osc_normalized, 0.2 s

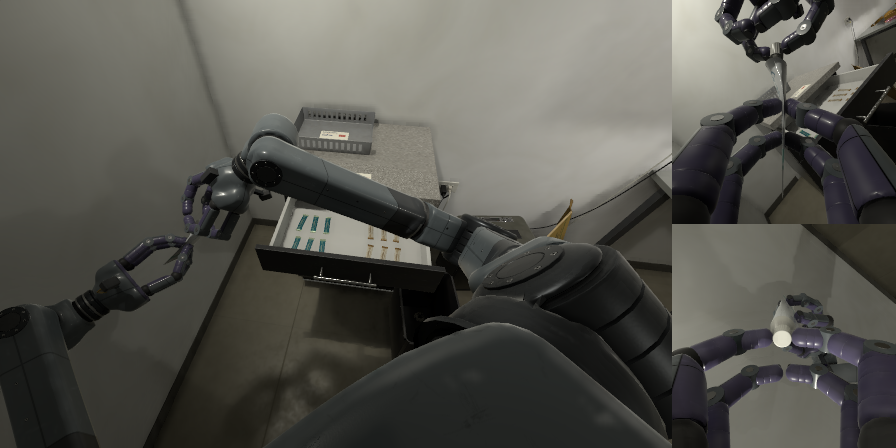R 616 -39 371, 36 66 -66, -93 27 -25, 18, tips 22 -20 156, 22 17 156, -22 11 156, -22 -11 156. L 635 12 289, 19 -98 -1, -81 -15 -57, 0, tips 22 7 176, 22 -11 176, -22 -9 175, -22 8 175. Camera 113 -47 813, 53 -39 -75, -59 -80 0

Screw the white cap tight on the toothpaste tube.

[0.000, 0.000, 0.000, 0.000, 0.000, 0.000, 0.77, 0.000, 0.000, 0.000, 0.000, 0.000, 0.000, 0.000, -0.009, 0.000, 0.000, 0.009, 0.000, 0.000, 0.000, 0.000, 0.000, 0.000, 0.000, 1.00, 0.000, 0.000, 0.000, 0.000, 0.000, 0.000, 0.000, 0.000, 0.000, 0.000, 0.000, 0.000]
